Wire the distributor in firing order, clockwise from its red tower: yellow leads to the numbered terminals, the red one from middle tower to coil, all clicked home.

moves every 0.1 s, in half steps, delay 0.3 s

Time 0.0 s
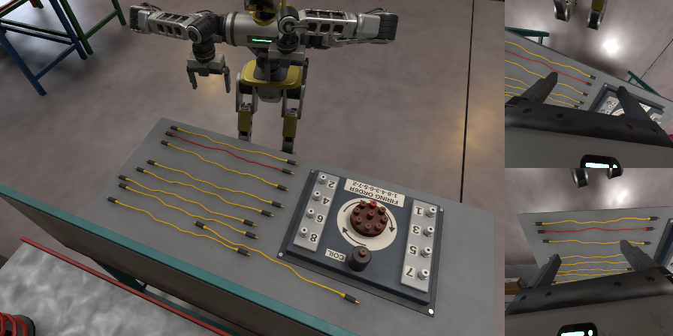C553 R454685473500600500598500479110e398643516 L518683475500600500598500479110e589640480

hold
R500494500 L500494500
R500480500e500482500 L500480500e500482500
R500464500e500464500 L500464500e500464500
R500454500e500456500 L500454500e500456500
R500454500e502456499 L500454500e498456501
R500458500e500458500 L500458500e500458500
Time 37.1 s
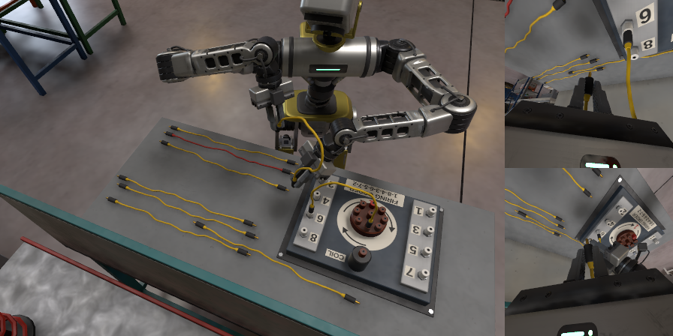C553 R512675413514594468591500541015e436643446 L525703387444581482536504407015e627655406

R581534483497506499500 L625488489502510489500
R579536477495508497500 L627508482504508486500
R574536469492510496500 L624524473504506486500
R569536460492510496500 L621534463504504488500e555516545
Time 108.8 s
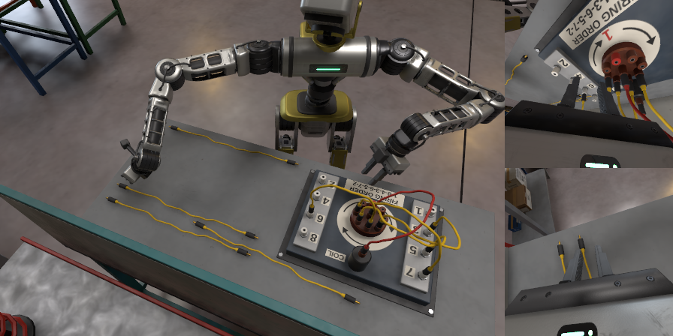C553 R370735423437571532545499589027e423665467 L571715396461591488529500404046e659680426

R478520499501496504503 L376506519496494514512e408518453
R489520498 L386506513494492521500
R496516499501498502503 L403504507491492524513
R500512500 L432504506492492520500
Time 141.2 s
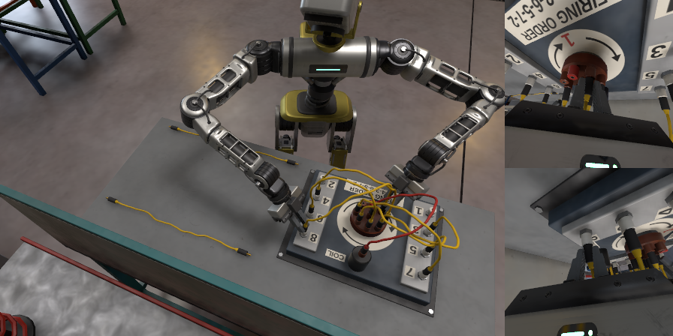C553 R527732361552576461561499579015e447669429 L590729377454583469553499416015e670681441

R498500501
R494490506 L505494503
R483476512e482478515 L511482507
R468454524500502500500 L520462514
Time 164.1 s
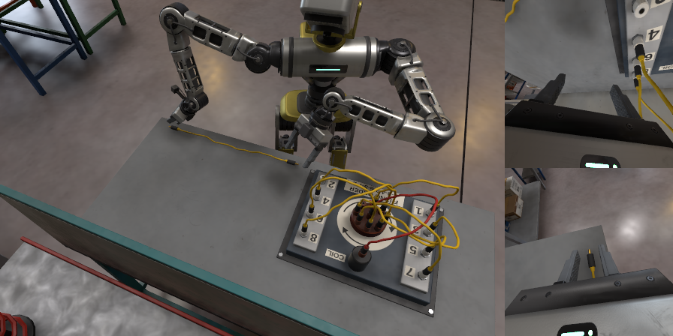C553 R399743498432567530539500592036e429638505 L520712411452582469553499415084e614676404

hold
hold
R499514496499500498494
R499530496
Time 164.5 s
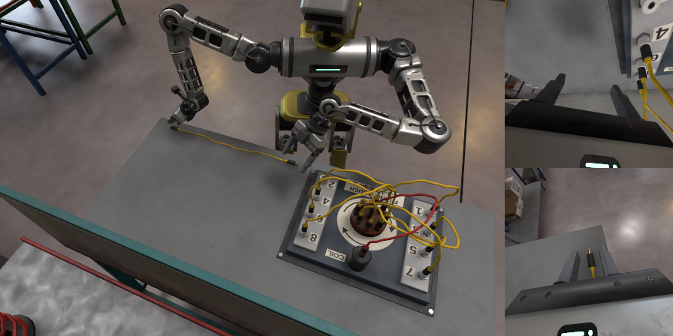C553 R399743499432567530540500592036e428639505 L520713411452582469553500415084e614678404

R499538496498498501500
R497538497
R499536498
R501534497
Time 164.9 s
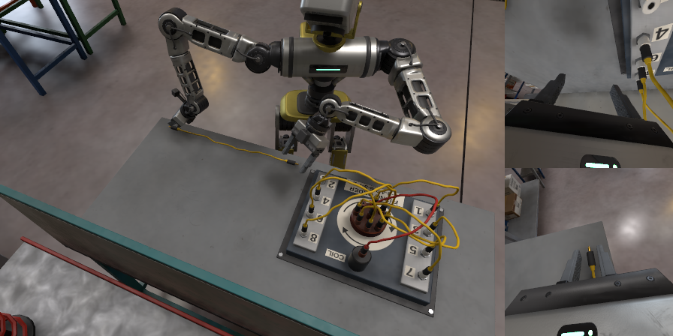C553 R399750498432567528539500592030e426643503 L520713411452582469553500415084e614678404

R499526498
R500516500
R500508500
R500504500500500500470
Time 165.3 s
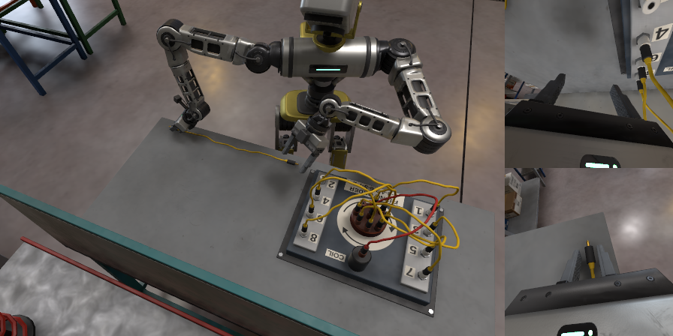C553 R399756497431567528539500592030e424650499 L520713411452582469553500415084e614678404

R500500500
hold
hold
hold
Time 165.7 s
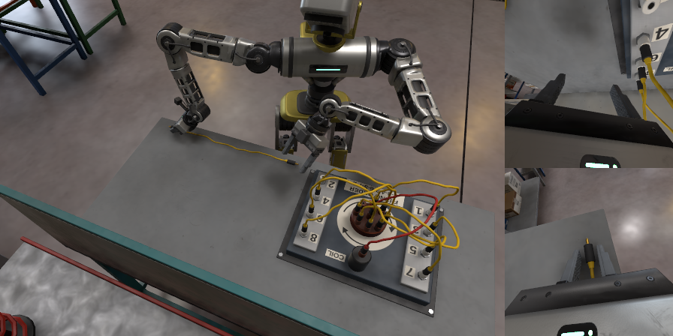C553 R399757497431567528539500592030e423651499 L520713411452582469553500415084e614678404

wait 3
R500498500
R502488499
R503476495499502498500
R509462482499508496500
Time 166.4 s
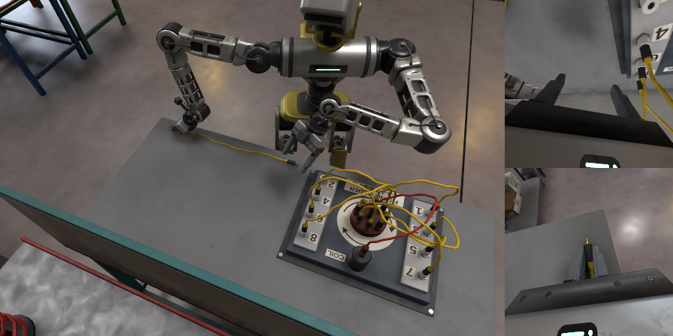C553 R399757497431567528539500592015e424651499 L520713411452582469553500415084e614678404

R516450467498516494500
R525444449497524492500
R531444437495530491500e508490525
R537444428492534490500
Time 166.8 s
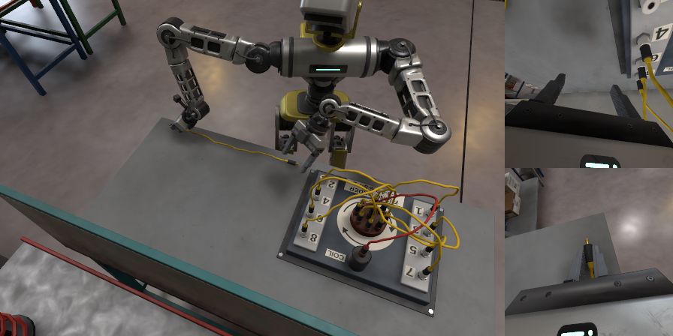C553 R401749493435569532545500589015e426644502 L520713411452582469553499415084e614678404

R539444423491532486500
R543444422489528485500
R548442423484524484500
R552442423480516479500
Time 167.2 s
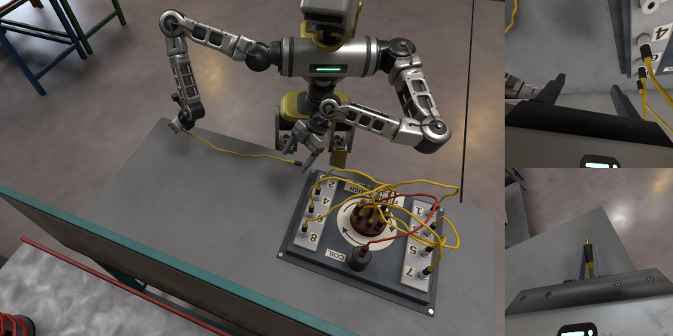C553 R409736478450576542564500576015e427644506 L520713411452582469553499415084e614677404

R557442426475508475500
R562444428471496472500
R565444431468486469500
R566444433467478465500e506512525
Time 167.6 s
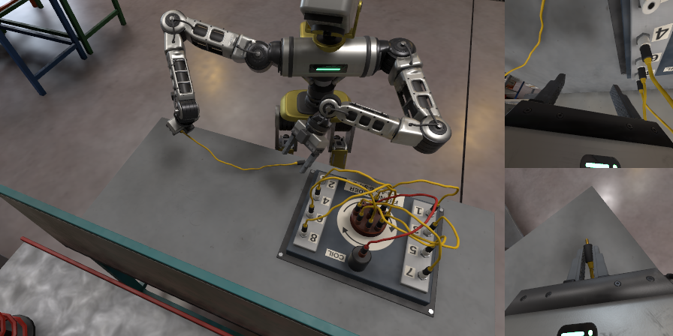C553 R418724463466586537573500568015e427646507 L520713411452582469553500415084e614677404

R567442435466476461500e505518521
R566440433468478460500
R565438429469480460500
R562436428474484460500
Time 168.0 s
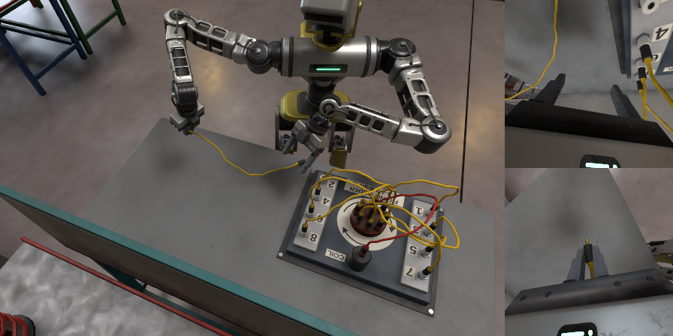C553 R433711448486598512564500576015e428648512 L520713411452582469553500415084e614678404

R562434426476490462500
R559432425478496465500
R558428423478500467500
R556428424478504467500
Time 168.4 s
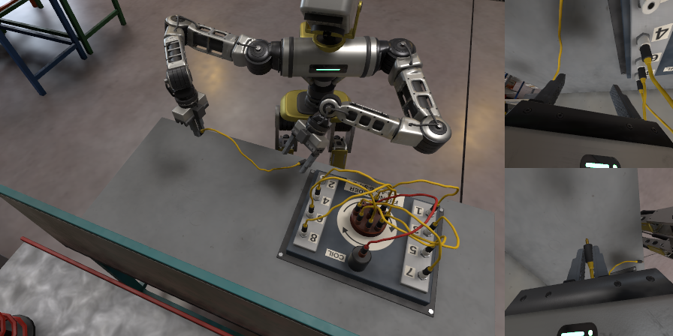C553 R447697432516598490553500585015e425654507 L520713411452582469553499415084e614677404

R555428424481508468500
R553424427482512472500
R553424431481514475500
R546426442485516480500
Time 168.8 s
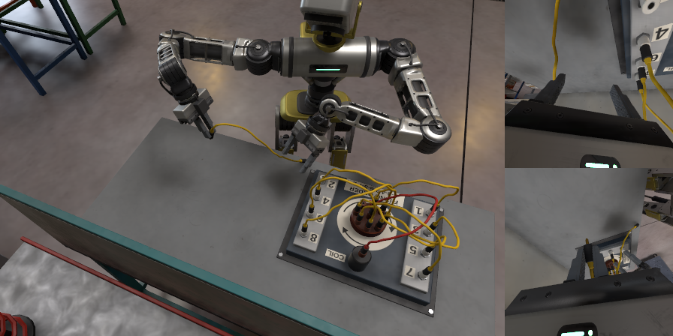C553 R460681415539588474554500584015e422660492 L520713411452582469553499415084e614677404

R535430461489520487500 L500502500
R518446490497522497500 L495510497
R499462522504522505500 L489522493
R482482546512520511500 L477542489
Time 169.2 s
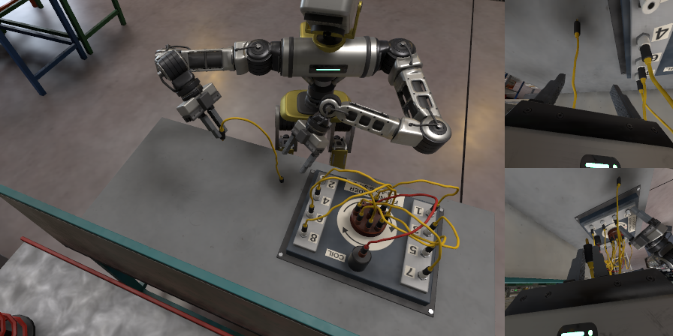C553 R471664402550577460563500577015e421663478 L520713411452582469553499415084e614678404

R472500560518514515500 L467562484e479528505
R472508554515508514500 L463578477502500499500e473532507
R478508541512506511500 L463586470
R484508529511504509500 L466582469
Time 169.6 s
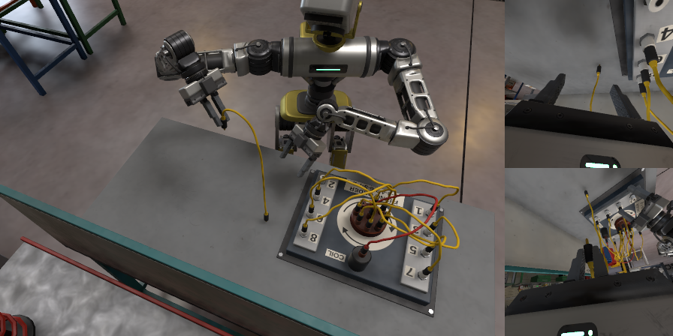C553 R470658407539581456575500566015e421662478 L516720409452582469553500415084e611682405

R488506521508502506500 L472570474499500503500
R494504513 L481550481
R497502505 L487528487
L496512493
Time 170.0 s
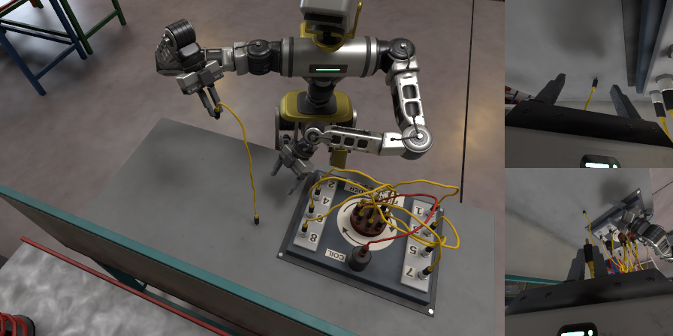C553 R465659416530588463577500563015e421661481 L509738402452582470553500415084e606691408

hold
hold
hold
L500500500
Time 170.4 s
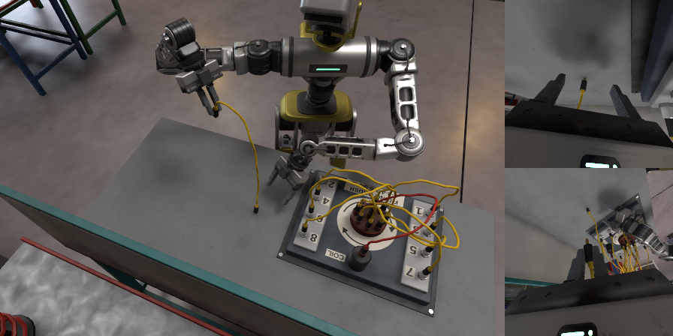C553 R464660417530588463578500563015e421661482 L506744400451582469553500415084e604693408

hold
hold
hold
hold
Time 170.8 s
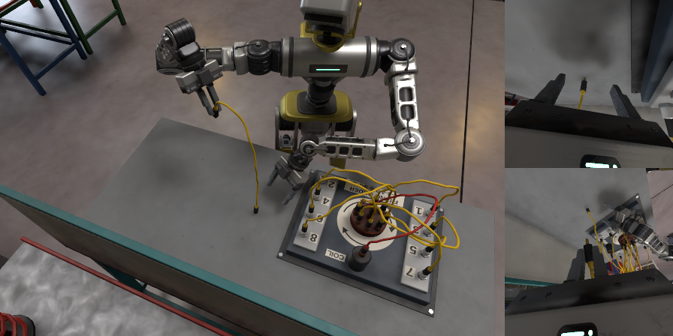C553 R464660417530588463578500563015e421661482 L506744400451582469553500415084e605693408

hold
L487508492497500505490
L471516484495500510481
L464520482494500513500
